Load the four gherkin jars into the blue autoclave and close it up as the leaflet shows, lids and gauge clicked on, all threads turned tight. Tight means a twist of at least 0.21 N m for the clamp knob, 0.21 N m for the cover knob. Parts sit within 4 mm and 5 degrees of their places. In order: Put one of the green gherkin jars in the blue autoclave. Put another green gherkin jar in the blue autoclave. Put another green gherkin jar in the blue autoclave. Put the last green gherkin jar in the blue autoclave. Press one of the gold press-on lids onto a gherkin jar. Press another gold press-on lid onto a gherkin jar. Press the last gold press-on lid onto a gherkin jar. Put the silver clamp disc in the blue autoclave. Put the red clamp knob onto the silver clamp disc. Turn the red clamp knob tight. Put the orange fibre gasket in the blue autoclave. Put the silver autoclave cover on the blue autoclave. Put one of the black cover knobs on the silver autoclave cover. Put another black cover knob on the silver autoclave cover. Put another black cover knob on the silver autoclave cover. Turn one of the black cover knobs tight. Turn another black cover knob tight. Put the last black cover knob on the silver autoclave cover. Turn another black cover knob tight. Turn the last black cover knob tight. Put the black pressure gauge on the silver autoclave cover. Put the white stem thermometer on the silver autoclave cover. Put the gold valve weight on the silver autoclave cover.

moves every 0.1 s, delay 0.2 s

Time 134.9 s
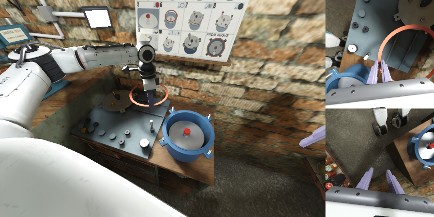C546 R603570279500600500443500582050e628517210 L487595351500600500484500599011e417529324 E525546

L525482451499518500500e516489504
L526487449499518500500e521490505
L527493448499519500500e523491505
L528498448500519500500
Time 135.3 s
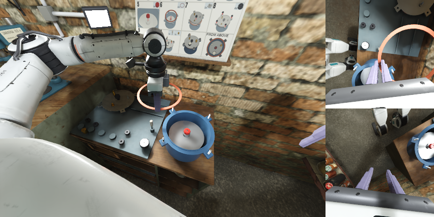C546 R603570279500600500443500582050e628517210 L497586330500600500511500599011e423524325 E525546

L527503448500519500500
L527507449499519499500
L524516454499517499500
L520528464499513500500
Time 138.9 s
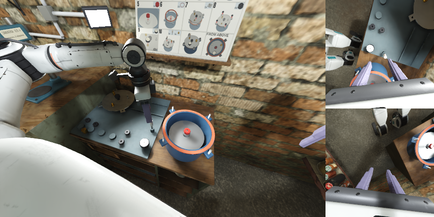C546 R603569279500600500443500582050e628517210 L479592336505600501473501596062e403527317 E525546

L456503549502471499500
L456503549502471499500
L456503549502471499500e492498493
L456503549502471500500
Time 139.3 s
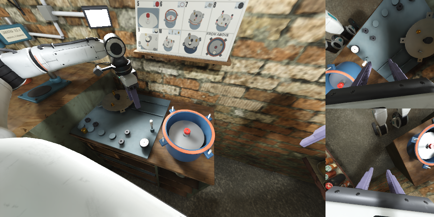C546 R603569279500600500443500582050e628517210 L460593357507600505434501575062e394530311 E525546

L456502549502471500500
L456503549502471500500
L456504550503471500500
L456506550503472500500
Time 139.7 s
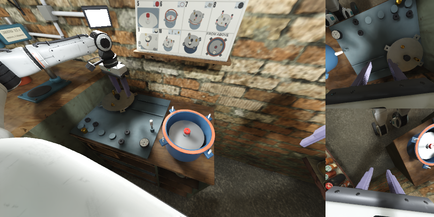C546 R603569279500600500443500582050e628517210 L443594375505600508410501544062e393530310 E525546

L458515547503473500500
L463526542503475501500
L473539531502482501500e524510515
L484545520502489501500e521515512
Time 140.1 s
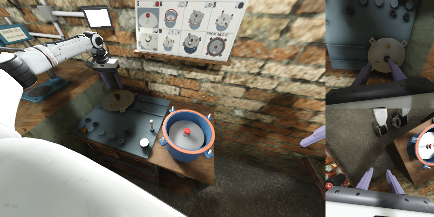C546 R603569279500600500443500582050e628517210 L424599396501599512400501504062e399531315 E525546

L493537511502495501500
L499526505
L502514502501500500500
L502507501
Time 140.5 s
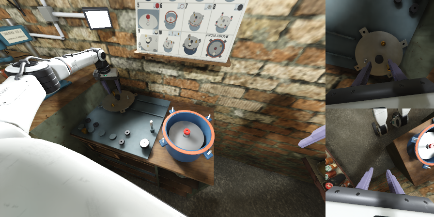C546 R603570279500600500443500582050e628518210 L417618403499599513401500489062e409540320 E525546

hold
L501501500
hold
hold
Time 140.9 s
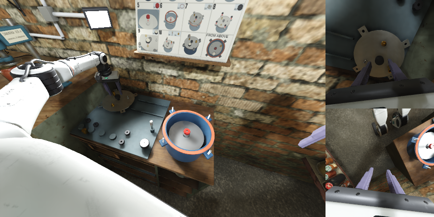C546 R603570279500600500443500582050e628518210 L417619404499599514401500489062e410540321 E525546

L501510500
L501519500
L501519500
L500513500
L500508501
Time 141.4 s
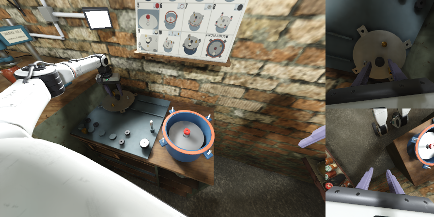C546 R603570279500600500443500582050e628518210 L418625404499599514401500489062e411543321 E525546

L500505500
hold
hold
hold
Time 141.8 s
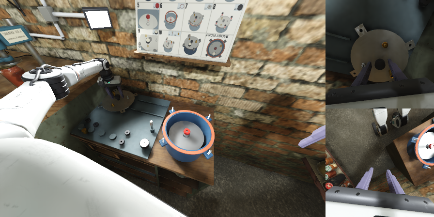C546 R603570279500600500443500582050e628518210 L418628404499599514401500489062e412545321 E525546

hold
hold
L500500501500500500462
hold
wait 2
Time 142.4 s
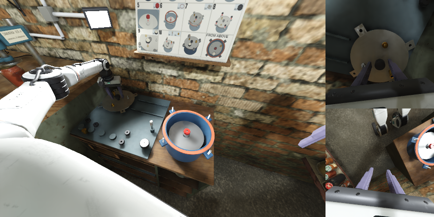C546 R603570279500600500443500582050e628518210 L418628404499599514401500489051e412545321 E525546

hold
hold
L501492499
L501478499
L508462495
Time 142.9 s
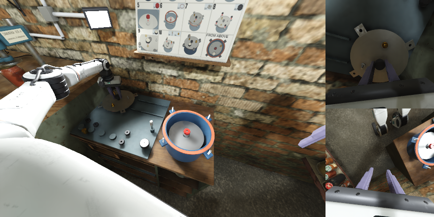C546 R603570279500600500443500582050e628518210 L418628404499599514401500489037e412544321 E525546

Re499500500 L519450487e478475491
L531453478e477477490
L538464471e481484490
L543472468500500499500e487489492
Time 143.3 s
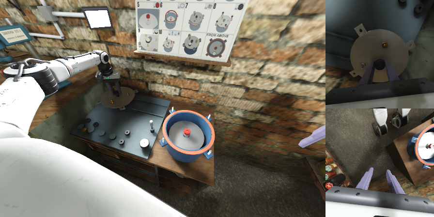C546 R603570279500600500443500582050e628517210 L421615401498599514401500489037e406537319 E525546

Re500503501 L544475467e493491495
L546475468e498492499
L545475467e502491501
L546474467500500499500
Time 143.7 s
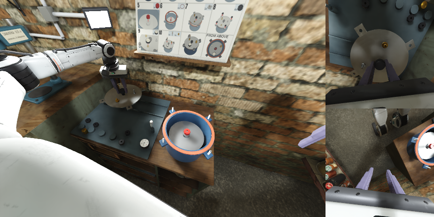C546 R603570279500600500443500582050e628517210 L439603388498599514401500488037e400532315 E525546

L545476466
L547476467
L547478467
L547480466499500499500e521490511
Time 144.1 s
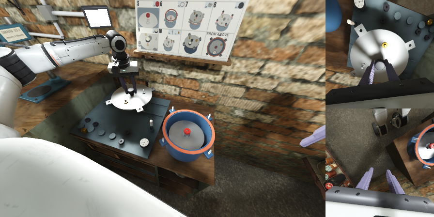C546 R603569279500600500443500582050e628517210 L458592373498599514401500487037e401528316 E525546

L547482465e523489511
L547484465500500500500e528489512
L547486465500500500500e531491512
L547487466e534490511
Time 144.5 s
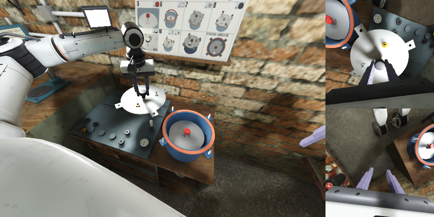C546 R603569279500600500443500582050e628517210 L480584357498599513401500487037e413524322 E525546

L547489465e538491510
L547489465e540491508
L547490464e542489505
L547490465500500499500e545490503
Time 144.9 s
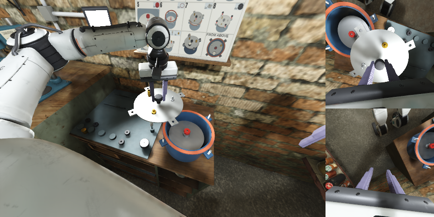C546 R603570279500600500443500582050e628517210 L500581342498599513401499486037e430520326 E525546

L547491465e547491500
L542499468500500500500e544495498
L535512473e538502497
L523520482e523509499
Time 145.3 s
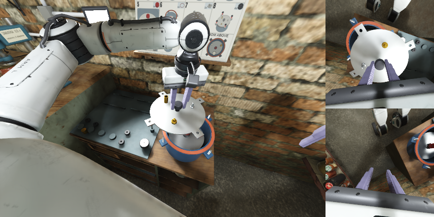C546 R603570279500600500443500582050e628517210 L521578327498599513401500486037e450517327 E525546

L511520492500500499500e511509500
L502514498
L500507499
L499502500
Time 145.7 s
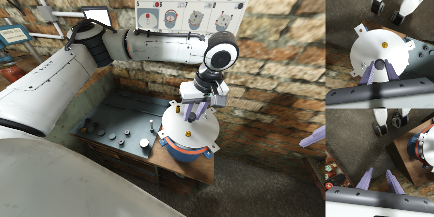C546 R603569279500600500443500582050e628517210 L529585320498599513401500486037e457520326 E525546

L500499500
hold
hold
hold
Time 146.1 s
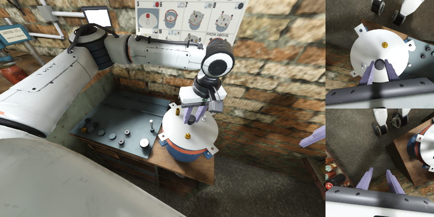C546 R603569279500600500443500582050e628517210 L529588320498599513401500486037e457521326 E525546

L500498499
L499500499
L499502498
L499502499
L500502500
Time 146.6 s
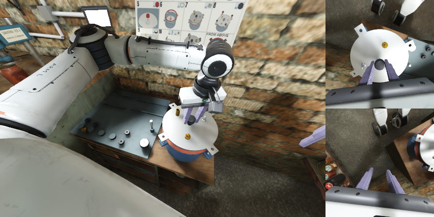C546 R603569279500600500443500582050e628517210 L529589320498599513401500486037e457522327 E525546

L500503500
L500503500
L500502499
L500502499
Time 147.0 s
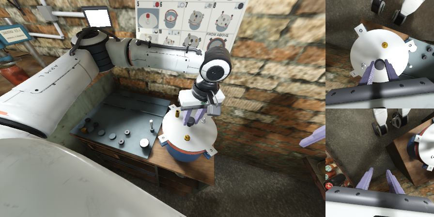C546 R603569279500600500443500582050e628517210 L529591320498599513401500486037e457523327 E525546

L500503499
L500504500
L500503500
L500502500
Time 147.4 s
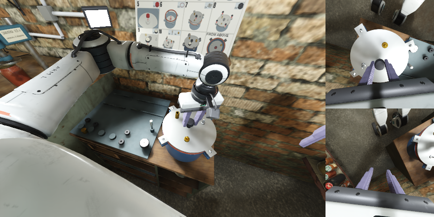C546 R603569279500600500443500582050e628517210 L529594320498599513401500486037e457524327 E525546

L500501500
L500500499
hold
hold
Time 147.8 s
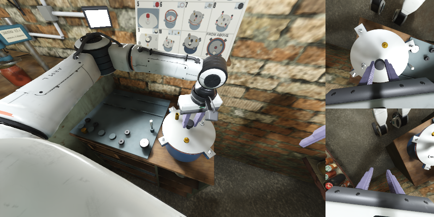C546 R603569279500600500443500582050e628517210 L529596320498599513401500486037e457525327 E525546

hold
L500500500500500499515
L499498501
L497486501500499500500
L492473502501497500510
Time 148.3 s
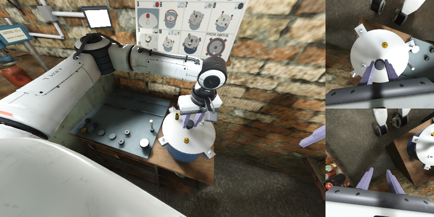C546 R603569279500600500443500582050e628517210 L529596320499599514401501486037e457525327 E525546

L477472505501492500500e477484501
L460483509500487500500e463490502
L448496513500483500500e453497501
L441505514500481501500e446504499
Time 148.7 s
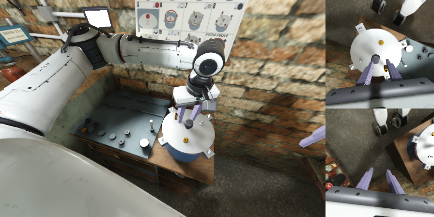C546 R603570279500600500443500582050e628517210 L522587322498599515403501477047e452521327 E525546

L438509515500480501500e444505494
L437510515500480501500
L437510515500480501500
L438509515501480501500
